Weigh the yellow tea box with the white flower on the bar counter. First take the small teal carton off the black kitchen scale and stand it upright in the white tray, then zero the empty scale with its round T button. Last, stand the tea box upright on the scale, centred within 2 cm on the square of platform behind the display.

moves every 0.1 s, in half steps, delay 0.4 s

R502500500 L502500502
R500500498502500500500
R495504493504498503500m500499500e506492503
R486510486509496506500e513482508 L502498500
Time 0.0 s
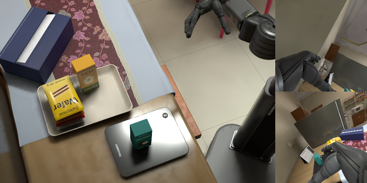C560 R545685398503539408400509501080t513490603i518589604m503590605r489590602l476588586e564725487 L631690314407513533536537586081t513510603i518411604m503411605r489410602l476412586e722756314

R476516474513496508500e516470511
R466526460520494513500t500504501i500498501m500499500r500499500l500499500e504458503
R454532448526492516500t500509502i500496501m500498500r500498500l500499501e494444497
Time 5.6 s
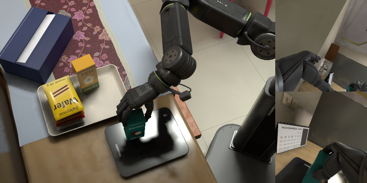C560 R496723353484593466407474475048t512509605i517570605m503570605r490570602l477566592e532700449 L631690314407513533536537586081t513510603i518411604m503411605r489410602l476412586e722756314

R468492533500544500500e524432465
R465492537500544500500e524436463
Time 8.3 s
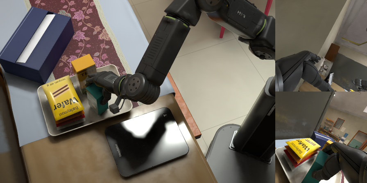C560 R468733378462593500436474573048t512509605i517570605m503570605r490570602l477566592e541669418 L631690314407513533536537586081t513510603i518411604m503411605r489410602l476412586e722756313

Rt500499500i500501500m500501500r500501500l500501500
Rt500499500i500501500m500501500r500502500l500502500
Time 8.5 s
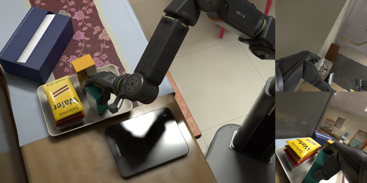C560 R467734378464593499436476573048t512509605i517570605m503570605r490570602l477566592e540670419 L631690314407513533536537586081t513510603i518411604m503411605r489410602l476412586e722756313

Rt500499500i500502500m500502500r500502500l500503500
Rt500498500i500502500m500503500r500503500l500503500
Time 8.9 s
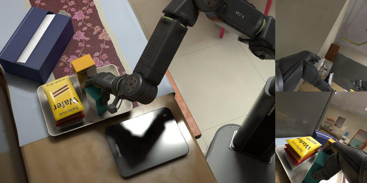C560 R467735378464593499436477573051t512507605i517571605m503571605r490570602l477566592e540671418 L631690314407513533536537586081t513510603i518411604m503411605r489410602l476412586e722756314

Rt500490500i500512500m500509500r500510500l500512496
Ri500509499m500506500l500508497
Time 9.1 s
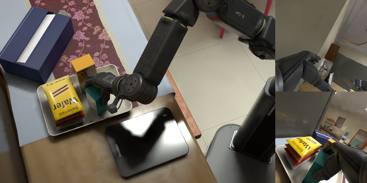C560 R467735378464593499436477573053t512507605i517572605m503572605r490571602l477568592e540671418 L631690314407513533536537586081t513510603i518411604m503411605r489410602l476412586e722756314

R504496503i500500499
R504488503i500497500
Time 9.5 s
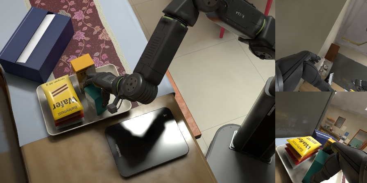C560 R467735378464593498436477573073t512497605i517585605m503581605r489581602l477580590e540671418 L631690314407513533536537586081t513510603i518411604m503411605r489410602l476412586e722756314

R514440498500494500500t501509501i500495501m500497500l500499500
R536434492502488502500t501500500i500498500m500499500
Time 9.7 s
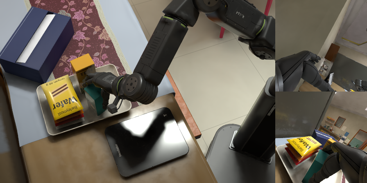C560 R467735378464593499436477573078t512495605i517587605m503583605r489584602l477584588e540671418 L631690314407513533536537586081t513510603i518411604m503411605r489410602l476412586e722756314

R555444487502480502500t500507501i500495501m500498500
R555464487503470505500t500496499i500502500m500501500
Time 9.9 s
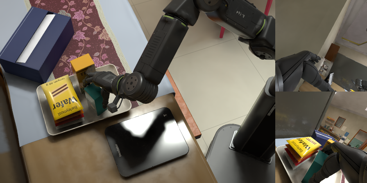C560 R467734378464593499436477573076t512495605i517584605m503583605r489584602l477584588e540670419 L631690314407513533536537586081t513510603i518411604m503411605r489410602l476412586e722756314

R542482491503462505500
R532496493503458505500
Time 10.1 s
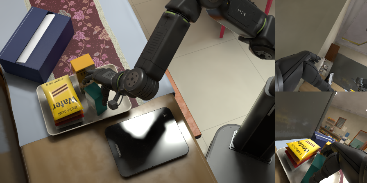C560 R467730378464593498435477572074t512496605i517583605m503583605r489583602l477584588e542668420 L631690314407513533536537586081t513510603i518411604m503411605r489410602l476412586e722756314

R529502495503456505500
R531504495503456505500e500516563
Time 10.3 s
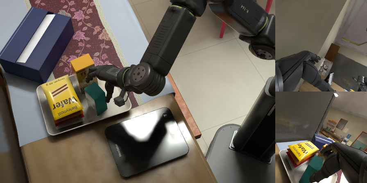C560 R472723377464593496431476568068t513500606i517580606m503581605r489583602l477583588e545665423 L631690314407513533536537586081t513510603i518411604m503411605r489410602l476412586e722756314

R536506494505456505500e495526566
R540508492503456505500t500504501i500499500m500499500
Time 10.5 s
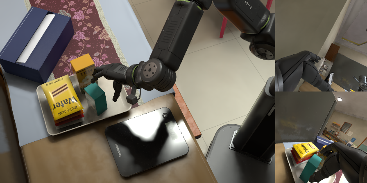C560 R476721375463593493424474559070t513499605i517581606m503582605r489583602l477583588e547663427 L631690314407513533536537586081t513510603i518411604m503411605r489410602l476412586e722756314

R544512491503456505500t500500499i500500499m501500500e498530561
R548512490503456505500t500504500i500499500m500499500e494536562
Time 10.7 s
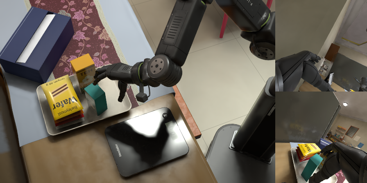C560 R478721375462592490419472551072t513497605i517582606m503582605r489583602l477583588e549663432 L631690314407513533536537586081t513510603i518411604m503411605r489410602l476412586e722756314

R551514488503456505500t500498499i500501500m500501500e497534554
R549516486503454505500m499500500
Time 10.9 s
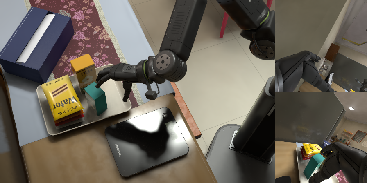C560 R481722374463592485412470536073t513497605i517582606m503582605r489583602l477583588e548665438 L631690314407513533536537586081t513510603i518411604m503411605r489410602l476412586e722756314

R549518488505454507500
R549518488505456507500
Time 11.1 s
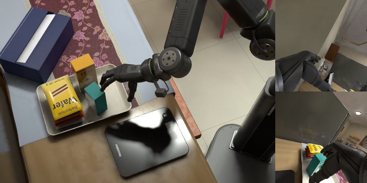C560 R485723373464591481408468523070t513499605i517581606m503582605r489583602l477583588e549667443 L631690314407513533536537586081t513510603i518411604m503411605r489410602l476412586e722756313

R546516489503456505500i500499500r500499500l500500501
R542516489503456505500m501500500
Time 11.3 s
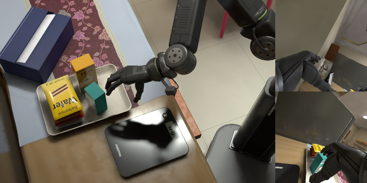C560 R489724371465591478406466510070t513499605i517582606m503582605r489583602l477583588e548671449 L631690314407513533536537586081t513510603i518411604m503411605r489410602l476412586e722756314

R540514490503456505500
R536514492503456505500
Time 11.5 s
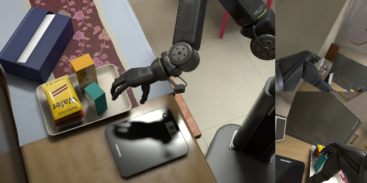C560 R493726370467591474407464496072t513497604i517582606m503582605r489583602l477583588e549672453 L631690314407513533536537586081t513510603i518411604m503411605r489410602l476412586e722756313

R534514493503456505500
R529514495503456505500
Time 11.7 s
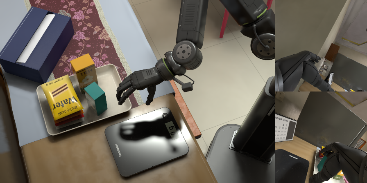C560 R497727368468590471409463483072t513497604i517582606m503582605r489583602l477583588e550674456 L631690314407513533536537586081t513510603i518411604m503411605r489410602l476412586e722756313

R529516495503456505500
R540528490503458505500
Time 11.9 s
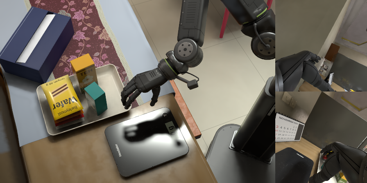C560 R500728367471590468412462473072t513497604i517581606m503582605r489582602l477583588e551675459 L631690314407513533536537586081t513510603i518411604m503411605r489410602l476412586e722756313

R551544486503462505500
R545556487503468505500
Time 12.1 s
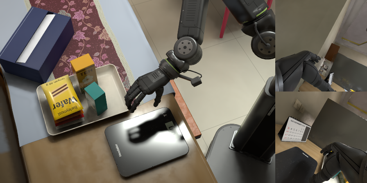C560 R504730366475590465418461458072t513497604i517581606m504582605r489582602l477583589e552676461 L631690314407513533536537586081t513510603i518411604m503411605r489410602l476412586e722756313

R530556493502474502500
R514544498502480502500e479538507
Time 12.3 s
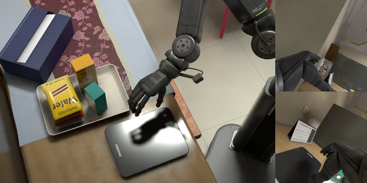C560 R506732365478590463426460447072t513497604i517581606m504582605r489582602l477583589e553677463 L631690314407513533536537586081t513510603i518411604m503411605r489410602l476412586e722756313

R508532499502486500500e483532505
R504520501e487528506
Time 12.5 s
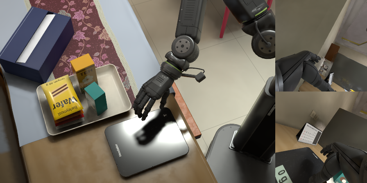C560 R509734364481590462431459440072t513497604i517581606m504582605r489582602l477583589e552679464 L631690314407513533536537586081t513510603i518411604m503411605r489410602l476412586e722756313

R504514501
R504508503
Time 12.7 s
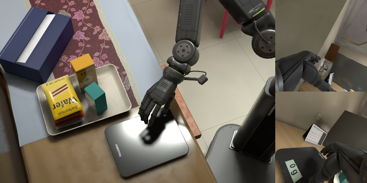C560 R514741363484590460440459432072t513497604i517581606m504582605r489582602l477583589e550684465 L631690314407513533536537586081t513510603i518411604m503411605r489410602l476412586e722756313

R504502503e495514503
R502488502e502502502
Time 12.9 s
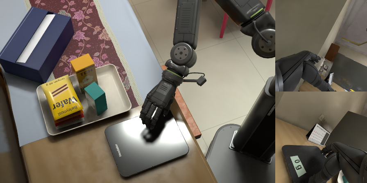C560 R514744363485590460443459428072t513497604i517581606m504582605r489582602l477583589e548687466 L631690314407513533536537586081t513510603i518411604m503411605r489410602l476412586e722756314

R502476500t500499500e508488501
R502478500e508484499
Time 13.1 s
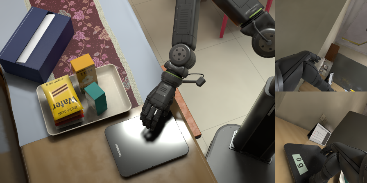C560 R514745363486591460444459428072t513497604i517581606m504582605r489582602l477583589e547689466 L631690314407513533536537586081t513510603i518411604m503411605r489410602l476412586e722756313

Re504490499
hold
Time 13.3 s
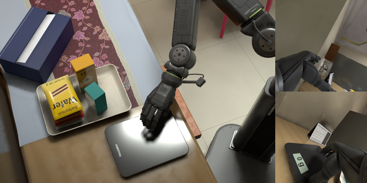C560 R515746363486591460444460428071t513497604i517581606m504582605r489582602l477583589e547690466 L631690314407513533536537586081t513510603i518411604m503411605r489410602l476412586e722756314

hold
R502498502
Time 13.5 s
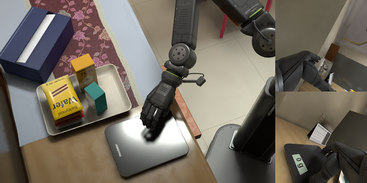C560 R514745363486591460444460428072t513497604i517581606m504582605r489582602l477583589e548689467 L631690314407513533536537586081t513510603i518411604m503411605r489410602l476412586e722756314

hold
hold
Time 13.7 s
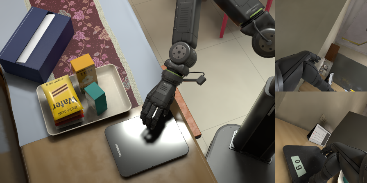C560 R514743363486591460444460428072t512497604i517581606m504582605r489582602l477583589e548688466 L631690314407513533536537586081t513510603i518411604m503411605r489410602l476412586e722756313

R502486502
R501472504500502500500
R492450511498506500500
R481432519498510500500
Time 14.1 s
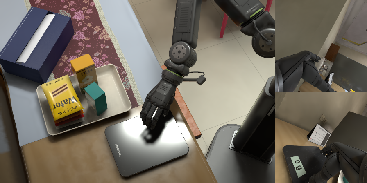C560 R514743363486591460444460428072t512497604i517581606m504582605r489582602l477583589e548688466 L631690314407513533536537586081t513510603i518411604m503411605r489410602l476412586e722756313

R467430527496520497500
R458438534494532497500
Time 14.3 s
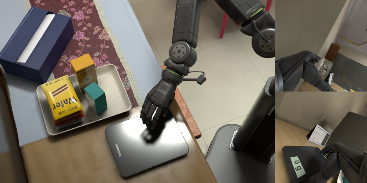C560 R514742363486591460444460428072t512497604i517581606m504582605r489582602l477583589e549687466 L631690314407513533536537586081t513510603i518411604m503411605r489410602l476412586e722756313

R460456534491546494500
R462468532489556492500
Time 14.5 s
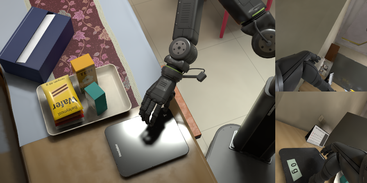C560 R514739363486591460443460429072t512497604i517581606m504582605r489582602l477583589e551684466 L631690314407513533536537586081t513510603i518411604m503411605r489410602l476412586e722756313

R463478530489562492500
R460480532489564492500e485504491
